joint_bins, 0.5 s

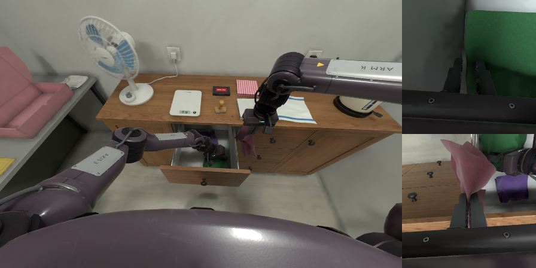R joints 115 43 -118 109 -73 10 154, 478 -194 896, 7 0 -100, 0 100 0, 3. L joints 60 6 -110 54 -24 15 140, 484 -119 609, 0 -64 -77, 0 77 -64, 18. Torso joints 658. Base. Head 3 54. Camera 129 2 1358, 58 3 -82, 5 -100 0

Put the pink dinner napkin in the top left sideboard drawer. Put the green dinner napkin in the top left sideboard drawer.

128 128 128 128 128 128 128 10 138 144 135 157 119 118 132 42 128 128 128 128 128 128
